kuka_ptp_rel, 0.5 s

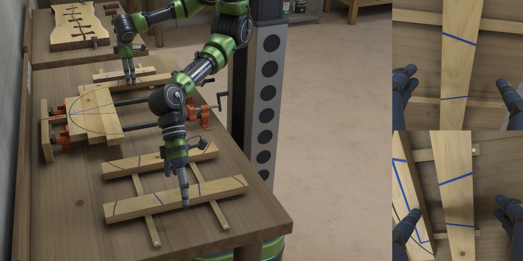R joints 1 -21 99 -40 -81 -83, 309 -294 63, 0 1 -100, 2 100 1, 113, tips 0 -66 146, 12 65 147, -12 64 147. L joints 38 -10 91 -36 -59 -116, 319 480 67, 0 0 -100, 1 100 0, 121, tips 0 70 145, 12 -69 147, -12 -69 146. Torso joints 816. Base. Camera 546 1368 799, -26 -81 -52, -95 31 -2

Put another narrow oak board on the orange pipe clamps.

R: PTP_REL {A1 -0.53, A2 1.14, A3 -5.39, A4 -1.06, A5 3.14, A6 3.63}
R: GRIP(72.0)
R: SET_thumb({thumb_x 0.0, thumb_y 13.8, thumb_z 0.2})
R: SET_index({index_x 0.0, index_y -14.4, index_z 0.1})
R: SET_middle({middle_x 0.0, middle_y -15.8, middle_z 0.1})
L: GRIP(121.8)
